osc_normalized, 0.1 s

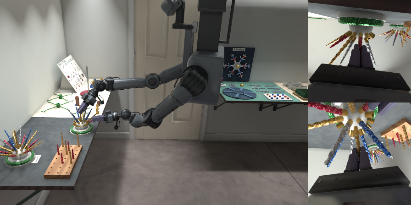R 754 69 905, 42 59 -69, -82 57 -1, 9. L 673 34 847, 93 35 -12, -33 94 11, 8. Base. Camera -52 1368 1594, 22 -90 -39, -97 -25 3

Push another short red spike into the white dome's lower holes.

[0.007, -0.001, 0.006, 0.000, 0.000, 0.000, 1.00, -0.001, -0.001, 0.006, 0.000, 0.000, 0.000, 0.51, 0.000, 0.000, 0.000]
